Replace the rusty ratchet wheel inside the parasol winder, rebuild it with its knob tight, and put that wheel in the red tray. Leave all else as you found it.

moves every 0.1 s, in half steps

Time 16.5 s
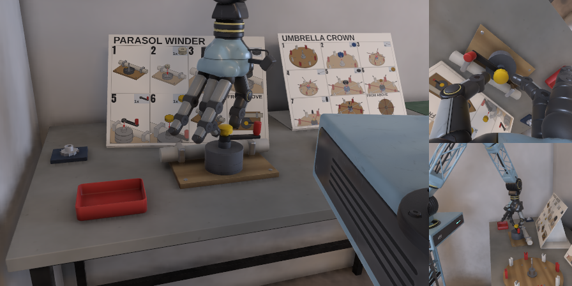C521 R510561437500600500430500429042t500466676i530621660m500532678r470621660e578406400

R500500500498600500500i500503497r500503497
R500500500500600500500
R500498500500602500500
R500500498500604500500i500503497r500503497
R500500500500604500500
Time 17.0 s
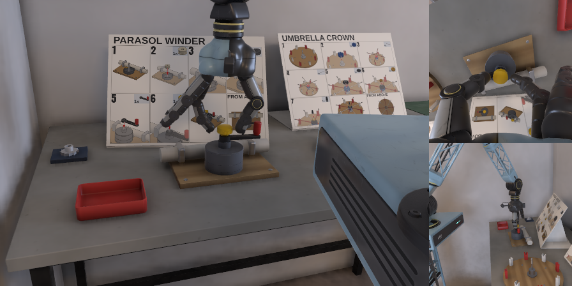C521 R510562437500600500401500516042t500466676i530620661m500532678r470620661e568402392

R500500500500604500500
R500500500500604500500i500503497r500503497
R500500500500604500500
R500498498500604500500i500503497r500503497
R500498498500606500500i500503497r500503497
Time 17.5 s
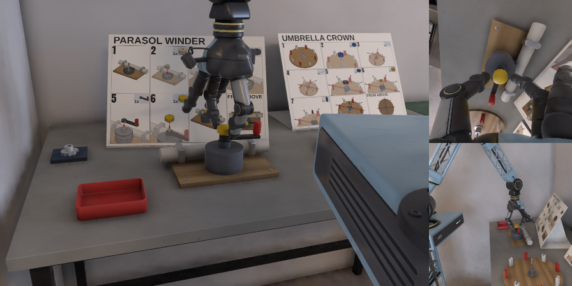C521 R510561436500600500457500590042t500466676i530618663m500532678r470618663e557400385

R500500500500606500500i500503497r500506494
R500502500500604500500i500503497
R500500500500604500500
R500500498500604500500i500505496
R500500500500604500500
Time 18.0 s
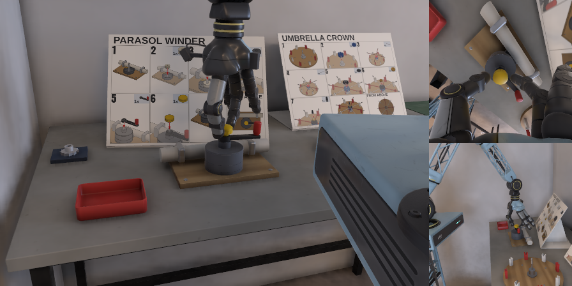C521 R510562436500600500542500591042t500466676i530616664m500532678r470619662e547400378

R500500500500604500500
R500500500500606500500i500505496
R500500498500606500500i500505496
R500500498498604500500
R502500500498604498500
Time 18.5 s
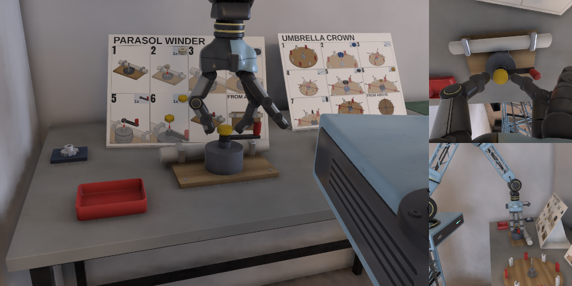C521 R510562436499600499600501506042t500466676i530623658m500532678r470619662e538401371

R500500502500604498500
R500500500500604500500i500502498e464508476
R500502498500604500500t500501500m500499500
R502502500500606500500t500505500i500502498m500496500
R498500500500604498500
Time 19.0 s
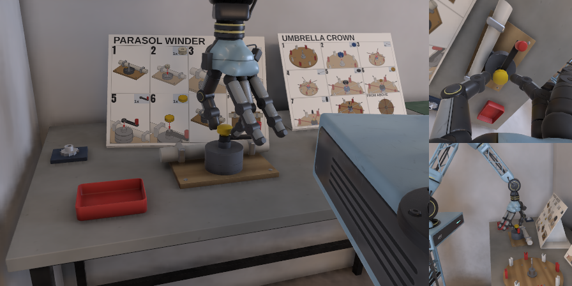C521 R510562437499600500561500421038t500469676i530622659m500530678r470619662e527403364

R500500500500574498500t500505500m500496500
R500500500500532500500t500505500m500496500
Rt500505500m500496500
Rt500499500m500496500
Rt500502499i500502498m500497499
